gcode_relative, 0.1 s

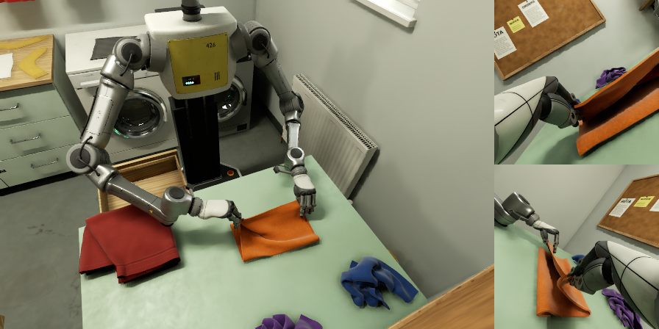R 617 -43 891, 26 48 -84, 38 75 55, 0, tips 18 49 133, 27 58 137, 6 47 131, -11 51 131. L 652 226 837, 64 -17 -75, -75 10 -66, 0, tips 19 -51 133, 27 -60 137, 5 -41 130, -11 -51 132. Base. Camera 1065 -231 1748, -59 29 -75, 39 92 5

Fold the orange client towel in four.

T1 G91 G1 X-1.7 Y1.0 Z0.9 A-0.5 B0.2 C3.7 S0.0
T2 G91 G1 X-1.8 Y0.9 Z-0.7
